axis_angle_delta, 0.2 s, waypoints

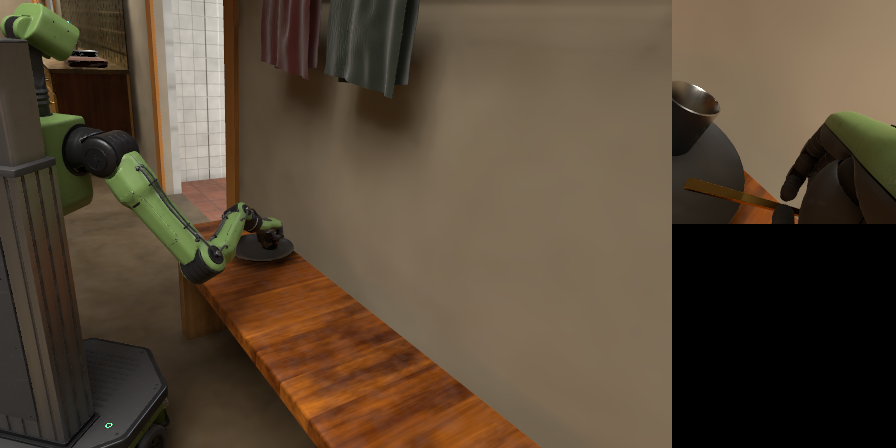R 530 -431 104, 28 -18 -94, 81 -48 33, 0, tips 17 35 107, 19 55 108, 6 44 68, -10 41 59. Camera -913 -887 796, 92 15 -37, 19 -98 7

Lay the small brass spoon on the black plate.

position: 2.9 4.4 0.0; rotation: 0.59 0.78 -0.24 7.2; gripper: 0.0; thumb: 0.0 0.3 -0.1; index: 0.0 -0.3 -0.2; middle: 0.0 0.0 -0.1; ring: 0.0 0.0 0.0
